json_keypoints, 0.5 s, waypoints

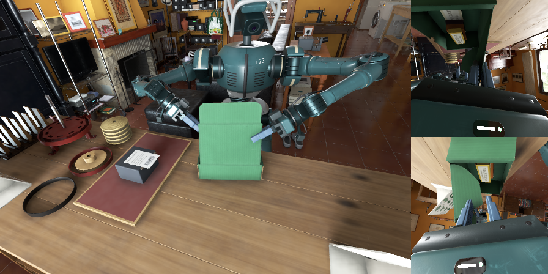R 456 -170 1032, 16 76 -63, -95 -6 -31, 30. L 505 37 1027, 22 -84 -50, 95 6 31, 7. Base. Camera 1078 -11 1450, -79 -17 -59, -16 98 -6
{"right": {"points": [436.4, -260.7, 1107.8, 479.6, -168.3, 1039.7, 431.8, -171.4, 1023.9]}, "left": {"points": [479.1, 138.0, 1087.7, 517.6, 38.2, 1031.7, 492.2, 36.7, 1023.3]}, "base": [0.0, 0.0, 0.000]}

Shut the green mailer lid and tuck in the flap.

{"right": {"points": [373.1, -273.7, 1051.7, 429.2, -180.7, 999.7, 414.1, -181.5, 985.9]}, "left": {"points": [415.6, 133.2, 1047.9, 472.6, 34.8, 1008.5, 458.0, 33.9, 994.8]}, "base": [0.0, -0.1, 0.000]}
